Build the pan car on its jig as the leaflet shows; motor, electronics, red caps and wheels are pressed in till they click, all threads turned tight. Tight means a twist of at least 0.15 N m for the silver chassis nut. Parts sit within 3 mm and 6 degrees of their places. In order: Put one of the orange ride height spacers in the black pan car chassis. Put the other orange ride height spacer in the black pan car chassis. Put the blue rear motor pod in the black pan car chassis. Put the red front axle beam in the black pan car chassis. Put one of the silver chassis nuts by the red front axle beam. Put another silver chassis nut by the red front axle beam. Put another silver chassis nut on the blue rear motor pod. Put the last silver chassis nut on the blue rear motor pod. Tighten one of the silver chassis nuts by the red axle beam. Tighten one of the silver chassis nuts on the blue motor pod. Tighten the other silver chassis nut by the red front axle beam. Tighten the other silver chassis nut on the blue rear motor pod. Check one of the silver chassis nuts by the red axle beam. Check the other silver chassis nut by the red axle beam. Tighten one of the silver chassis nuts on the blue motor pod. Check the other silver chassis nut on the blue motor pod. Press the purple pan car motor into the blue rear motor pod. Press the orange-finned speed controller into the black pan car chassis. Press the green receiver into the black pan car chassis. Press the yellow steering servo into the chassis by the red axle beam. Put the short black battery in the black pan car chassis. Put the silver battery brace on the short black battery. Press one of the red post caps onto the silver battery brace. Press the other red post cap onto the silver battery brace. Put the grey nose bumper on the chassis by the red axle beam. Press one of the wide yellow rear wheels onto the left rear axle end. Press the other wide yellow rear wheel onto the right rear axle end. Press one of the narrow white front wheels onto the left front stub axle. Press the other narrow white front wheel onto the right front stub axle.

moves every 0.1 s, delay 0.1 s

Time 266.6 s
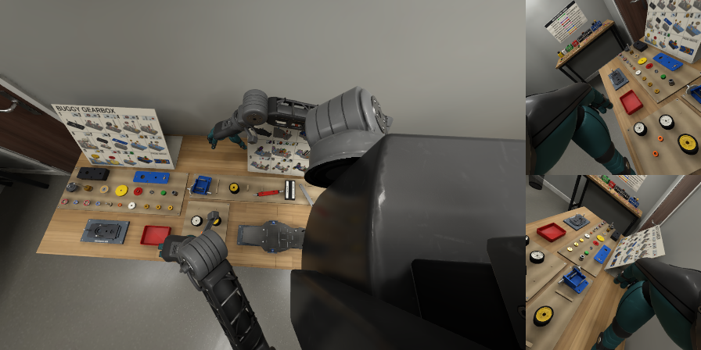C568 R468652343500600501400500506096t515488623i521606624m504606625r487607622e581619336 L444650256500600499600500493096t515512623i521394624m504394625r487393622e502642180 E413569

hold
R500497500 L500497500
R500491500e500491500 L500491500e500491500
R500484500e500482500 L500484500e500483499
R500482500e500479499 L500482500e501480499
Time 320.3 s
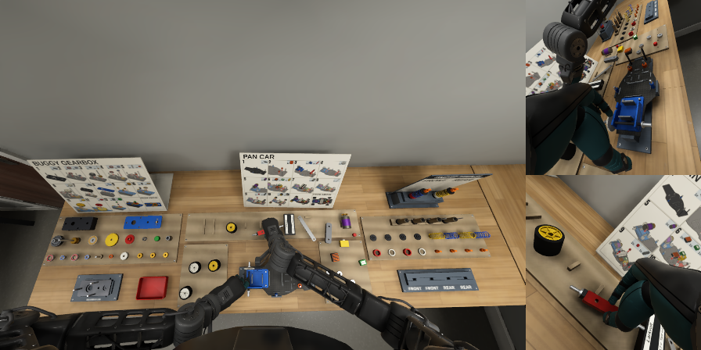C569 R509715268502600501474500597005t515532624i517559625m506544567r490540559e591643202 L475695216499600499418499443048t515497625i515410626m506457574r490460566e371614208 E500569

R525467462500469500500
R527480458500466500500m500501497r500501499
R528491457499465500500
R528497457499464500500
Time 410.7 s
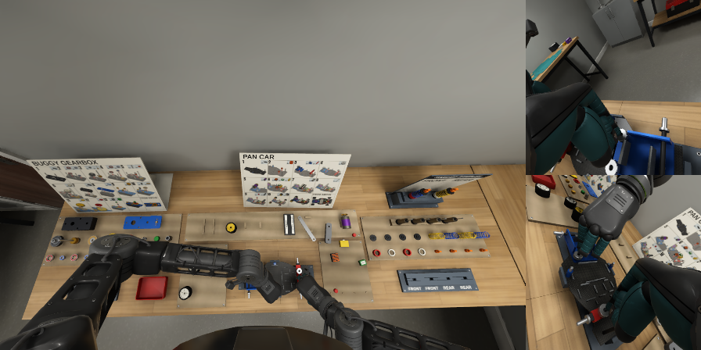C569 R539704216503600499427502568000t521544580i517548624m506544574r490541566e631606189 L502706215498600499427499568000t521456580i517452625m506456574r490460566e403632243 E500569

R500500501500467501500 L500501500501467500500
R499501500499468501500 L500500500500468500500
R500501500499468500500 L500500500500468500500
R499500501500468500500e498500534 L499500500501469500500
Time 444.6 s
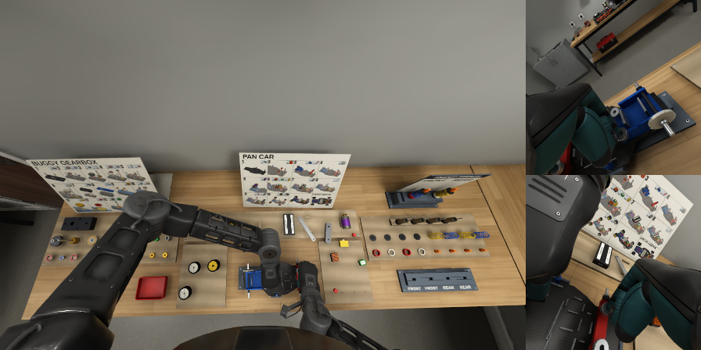C569 R537705228501600498518501598000t521544580i517549624m506544574r490541566e607621166 L502707227500600500493500600000t521456580i516444627m506456574r490460566e427619269 E500569

Ri501495499 Li502511498
Ri501493498 Li502514497
Ri501492498
R500501501500487500500 L500501500500488500500i501505498
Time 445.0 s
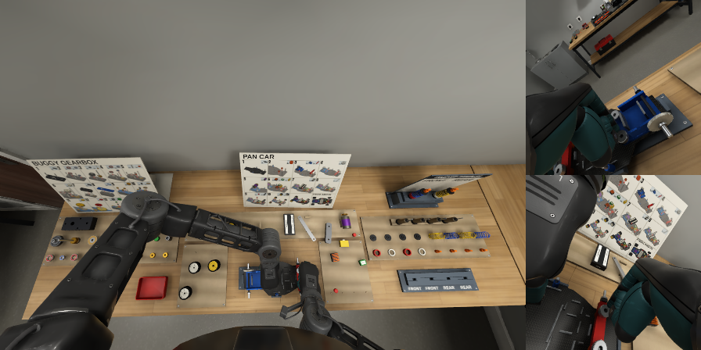C569 R537703228501600499519500598000t521544580i517553626m506544574r490541566e607621165 L502705227500600500494500600000t521456580i516447626m506456574r490460566e426618269 E500569

R501501501500464500500 L501502500500464500500
R502501501500447500500 L500502501500447500500i500501500
R501501501500443500500 L499501501500443499500
R499500501500447501500 L499501501500447499500
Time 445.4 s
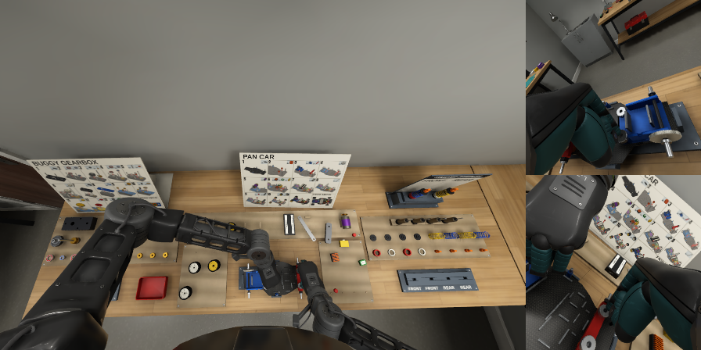C569 R538703229502600499475501597000t521544580i517548625m506544574r490541566e620615176 L502706227499600500452499588000t521456580i517451625m506456574r490460566e414620264 E500569

R499500501500454501500 L499501500500454499500
R500500501500459501500 L500500500500459499500
R500501500500462501500 L499500500500462499500
R500501501500465501500 L499500500500465500500
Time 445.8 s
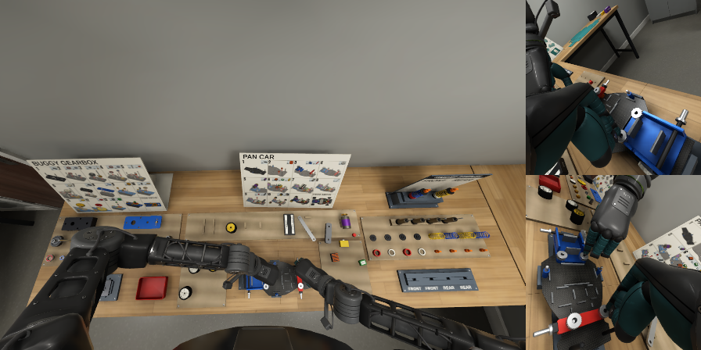C569 R539703229502600500420502560000t521544580i517548625m506544574r490541566e631608196 L502706227499600500407499537000t521456580i517452625m506456574r490460566e397626247 E500569

R500500501500468500500 L499501500501468500500
R499500501499469500500e500495538 L500501500501469500500
R499500500499469500500 L499501499501469500500
R499500500500467500500 L499500499501467500500
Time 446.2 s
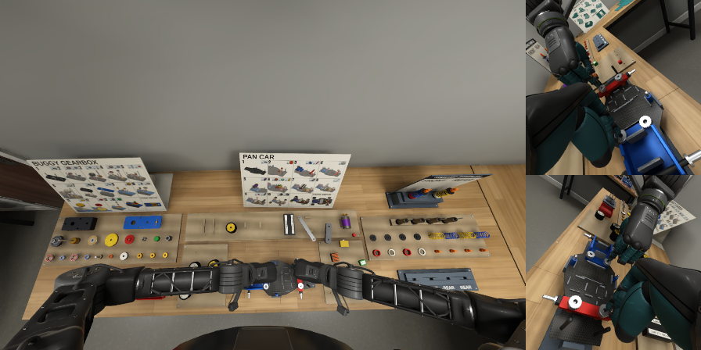C569 R539703230502600500402502517000t521544580i517548625m506544574r490541566e634605213 L501706227499600499400499490000t521456580i517452625m506456574r490460566e391632224 E500569

R499500500500465500500 L499501500501465500500
R498500499499463500500 L500500500501464500500
R499500500499456500500 L500500499500457501500e524507440
R499500500500447501500 L500500499500447501500
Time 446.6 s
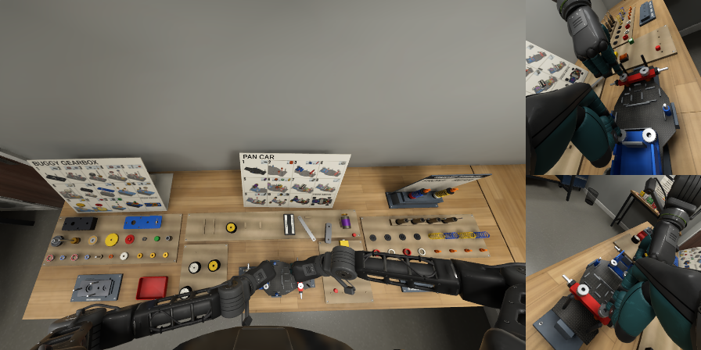C569 R539705230502600501405502469000t521544580i517548625m506544574r490541566e631606229 L502708226500600500417500444000t521456580i517452625m506456574r490460566e395637199 E500569

R498500500500441501500 L500501499501441500500e550505433
R498500498500439500500 L500501498501439501500
R498500499500439500500 L500500499501438501500e567500454
R500500499500439499500 L501499499500439501500
